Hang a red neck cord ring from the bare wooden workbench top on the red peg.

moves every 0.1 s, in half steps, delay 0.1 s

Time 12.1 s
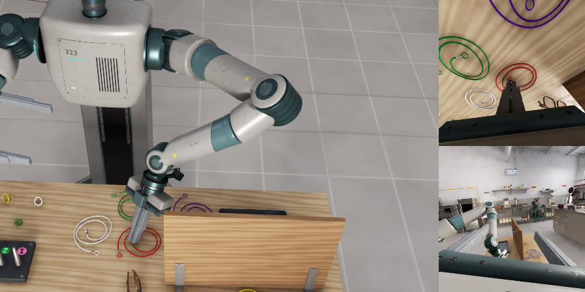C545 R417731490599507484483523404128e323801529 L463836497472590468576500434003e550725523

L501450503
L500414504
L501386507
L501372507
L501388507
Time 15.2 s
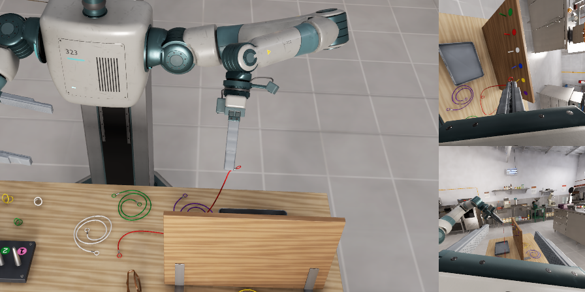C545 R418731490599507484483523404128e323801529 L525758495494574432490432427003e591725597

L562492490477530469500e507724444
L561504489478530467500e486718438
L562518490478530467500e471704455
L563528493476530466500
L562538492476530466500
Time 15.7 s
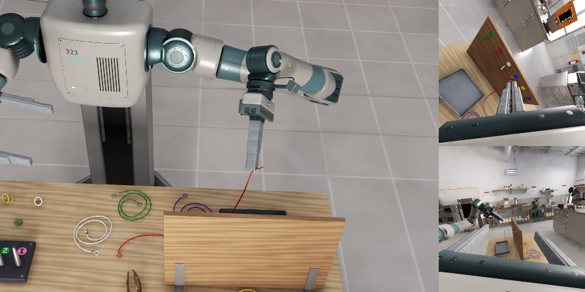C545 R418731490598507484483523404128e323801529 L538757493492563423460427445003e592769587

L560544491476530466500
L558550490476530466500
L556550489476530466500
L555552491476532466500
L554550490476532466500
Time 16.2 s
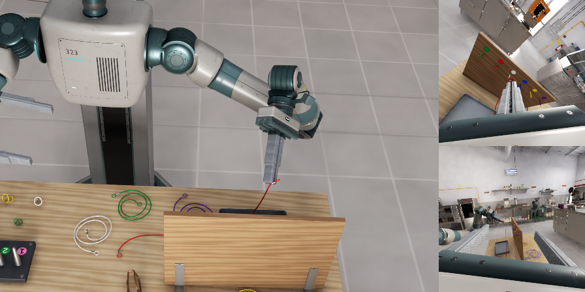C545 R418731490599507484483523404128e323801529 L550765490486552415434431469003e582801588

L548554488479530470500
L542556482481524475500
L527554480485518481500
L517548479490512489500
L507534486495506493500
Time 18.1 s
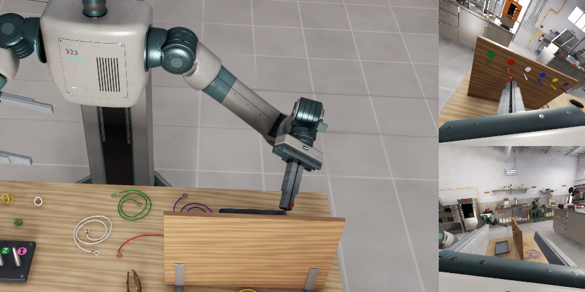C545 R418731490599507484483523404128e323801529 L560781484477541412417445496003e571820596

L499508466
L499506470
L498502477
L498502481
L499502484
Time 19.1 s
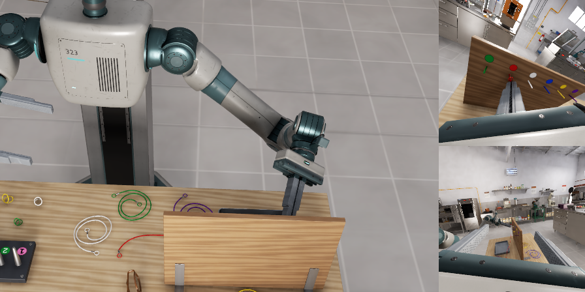C545 R418731490598507484483523404128e323801529 L560784473477541412417445496003e571818590

hold
hold
hold
hold
L498498504500500500513
hold
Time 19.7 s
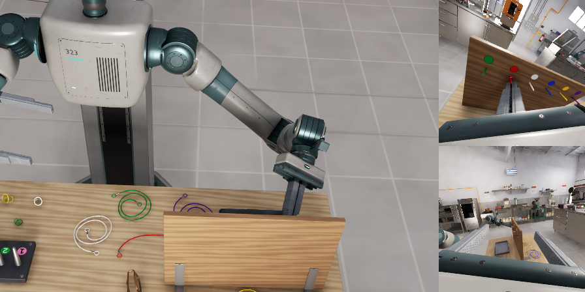C545 R418731490599507484483523404128e323801529 L560784471477541412417445496003e571818589

hold
hold
L498494513500500500507
L499488530
L502482550500500500512e498506521
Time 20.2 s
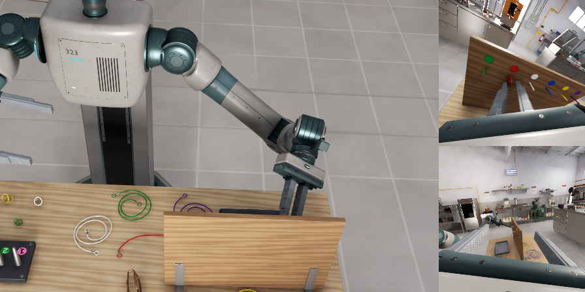C545 R418731490599507484483523404128e323801529 L560784472477541412417445496023e571818589

L504476566e499506529
L509470578500500500522e500504531
L513464584
L516460592500500500523
L519456598
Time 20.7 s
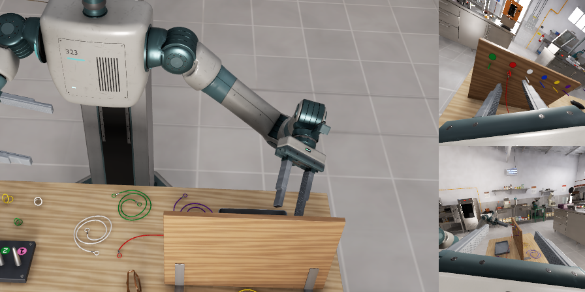C545 R418731490599507484483523404128e323801529 L562780484477541412417445496057e572819595

L517460588
L512472559
hold
hold
hold
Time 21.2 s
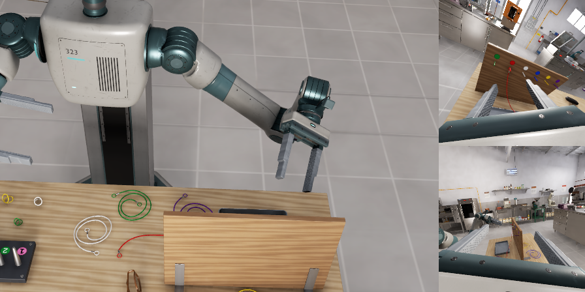C545 R418731490599507484483523404128e323801529 L565774498477541412417445496080e573818601

hold
hold
hold
hold
hold
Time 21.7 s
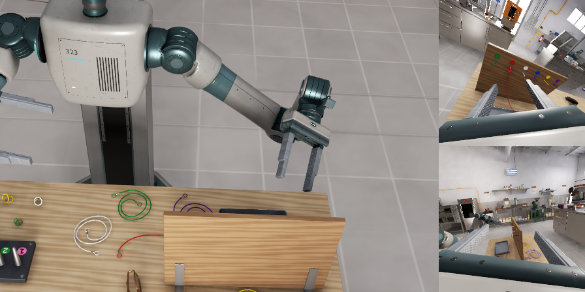C545 R418731490599507484483523404128e323801529 L565774499477541412417445496080e573818601

hold
hold
hold
hold
hold
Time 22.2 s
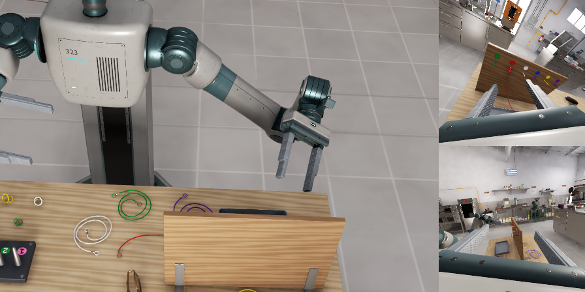C545 R418731490599507484483523404128e323801529 L565774499477541412417445496080e573818601

done
